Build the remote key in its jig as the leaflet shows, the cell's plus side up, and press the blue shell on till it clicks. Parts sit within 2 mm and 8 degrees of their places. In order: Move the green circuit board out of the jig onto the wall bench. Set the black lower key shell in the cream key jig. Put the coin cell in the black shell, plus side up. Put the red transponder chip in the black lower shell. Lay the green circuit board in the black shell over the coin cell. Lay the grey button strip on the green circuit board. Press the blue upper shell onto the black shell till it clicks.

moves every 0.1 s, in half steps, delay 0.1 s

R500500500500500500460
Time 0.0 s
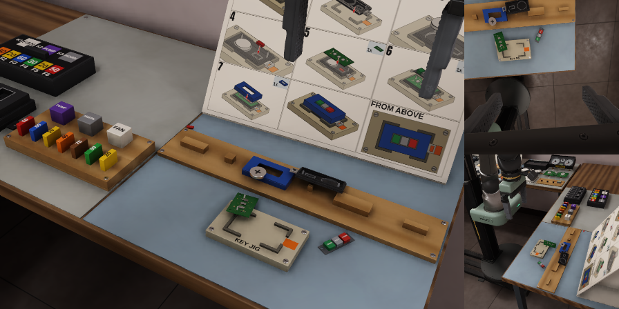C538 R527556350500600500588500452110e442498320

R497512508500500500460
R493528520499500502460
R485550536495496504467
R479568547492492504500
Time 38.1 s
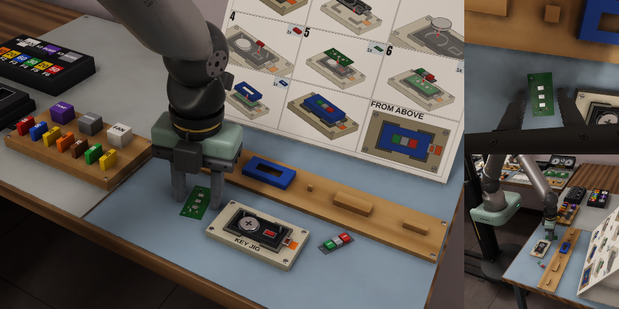C538 R490629386500600500596500472042e444507342

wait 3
R500502500500500500496
hold
hold
R500494500
R500482500500502500500
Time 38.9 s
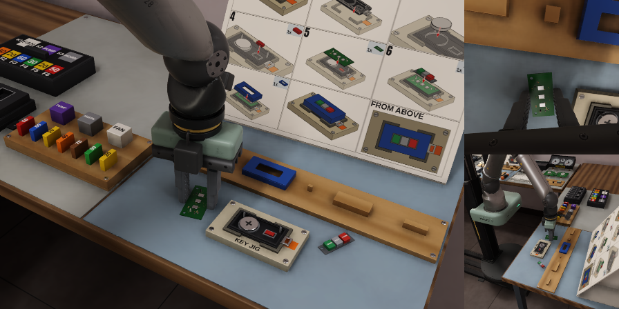C538 R490629386500600500596500472031e444507342

R504468495500514500500
R509460492500530500500
R514466488500548500500
R521474486500564500500
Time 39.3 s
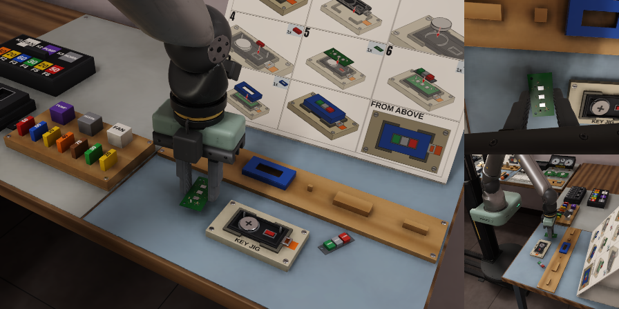C538 R491623385500600500592500461031e441504340

R525482481500572500500
R527488478500574500500
R527492478500574500500
R527494478500574500500
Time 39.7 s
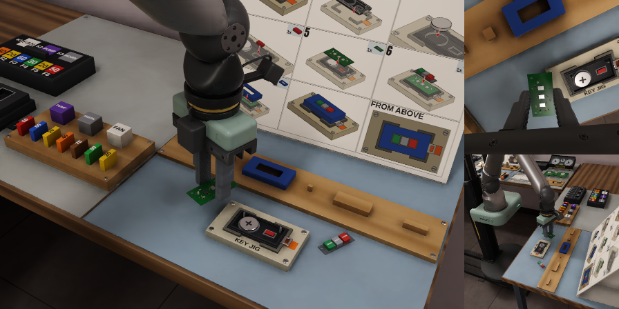C538 R496619381500600500560500420031e439503340

R529494479500572500500
R529496479500572500500
R527496478500574500500
R527496478500574500500e508506503
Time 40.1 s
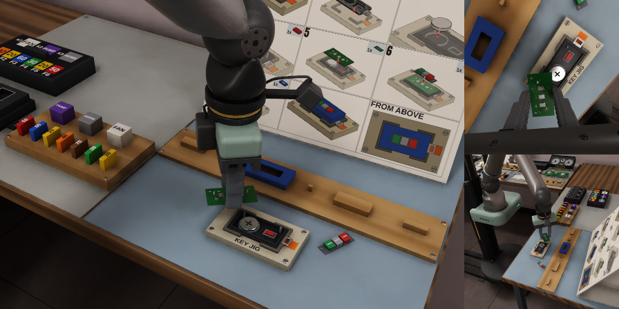C538 R502618376500600500508500400031e439504342

R531500476500568500500
R532508474500562500500
R523516483500538500500
R514524488
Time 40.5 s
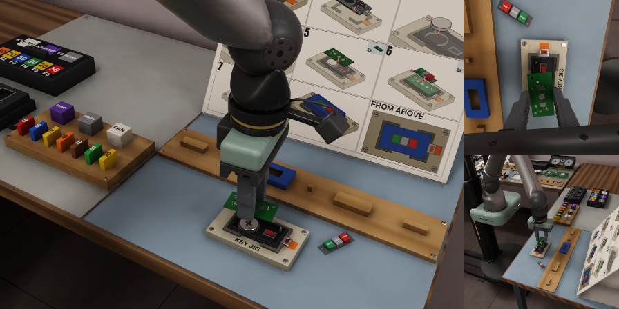C538 R509618371500600500456500410031e441506343

R506522492
R501514498
R500506500
R500502500
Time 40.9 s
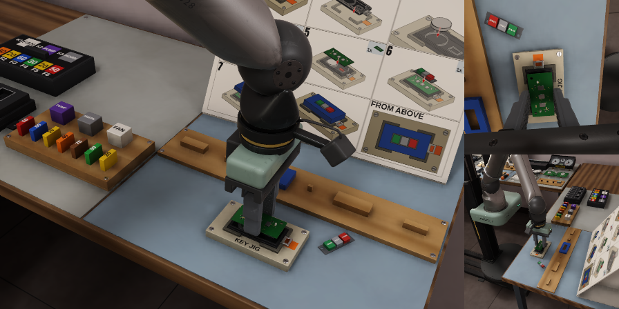C538 R511622370500600500452500412031e444508344

R500500500500502500500
hold
hold
R499504502
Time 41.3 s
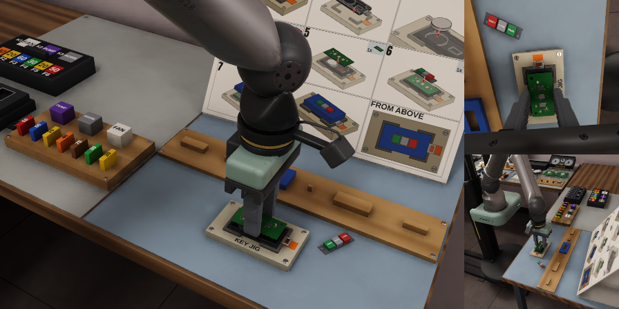C538 R511622370500600500451500413031e444508344

R499506502
R499506502
R500506500
R500506500
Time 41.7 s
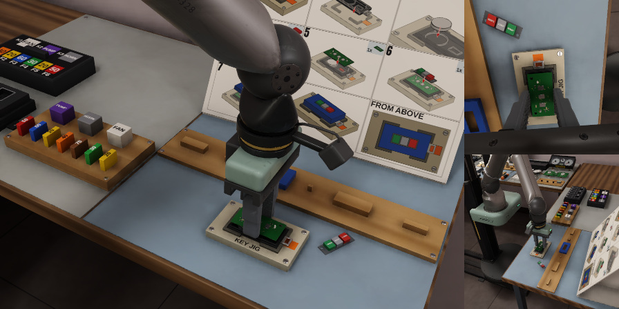C538 R511623370500600500451500413031e444509345

R500506500
R500504500
hold
hold
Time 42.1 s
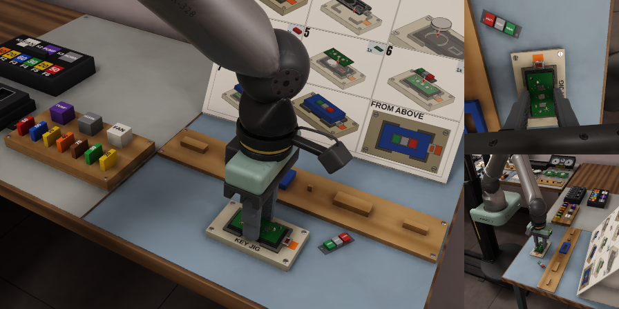C538 R511624370500600500451500413031e445509345

R500500500498500499510
R500500500498500499508
hold
hold
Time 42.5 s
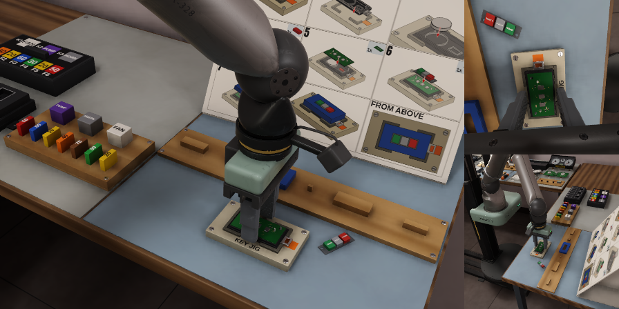C538 R511624370500600499451500413039e444509345

hold
hold
R500492500
R503482500500496500500
R521476499500484500500
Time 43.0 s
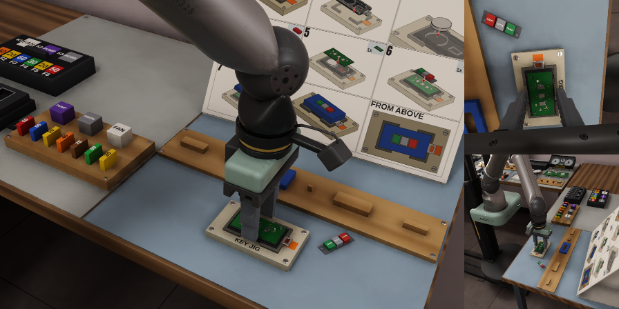C538 R511623370500600499451500413039e444509345

R540474498500466500500
R550480493500444500500
R555488494502428501483
R556492496502422501500
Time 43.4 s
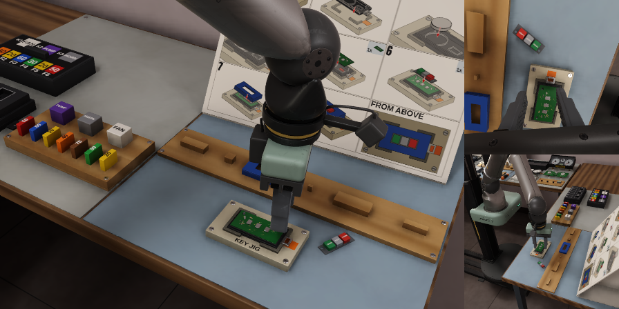C538 R520618369501600500482500402039e448509342

R556494496500420500500
R556498496498420499500
R555504494500430500500
R541514496500456500500
